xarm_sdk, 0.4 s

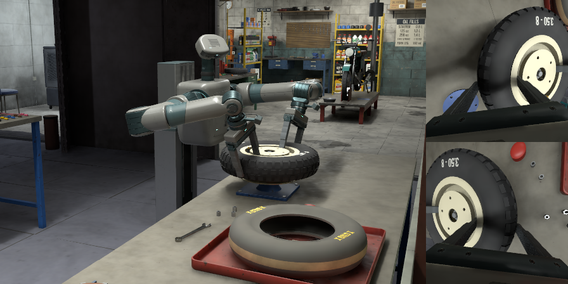R 449 -501 898, 10 40 -91, -23 -88 -41, 108. L 520 -224 898, -10 -39 -92, -21 -89 40, 106. Base. Camera 1076 -2226 1354, -40 89 -20, 91 41 0
right.set_servo_cartesian([449.3, -501.5, 897.7, -155.8, 0.2, -14.3])
right.set_gripper_position(718)
left.set_servo_cartesian([520.0, -224.3, 897.6, 156.5, 0.3, -13.6])
left.set_gripper_position(702)
base.move(0.0, 0.0, 0.0)

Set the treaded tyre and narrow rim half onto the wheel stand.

right.set_servo_cartesian([449.4, -499.5, 890.1, -155.6, -0.1, -14.3])
right.set_gripper_position(453)
left.set_servo_cartesian([519.6, -225.2, 890.5, 156.0, 0.3, -13.6])
left.set_gripper_position(438)
base.move(0.0, -0.1, 0.0)
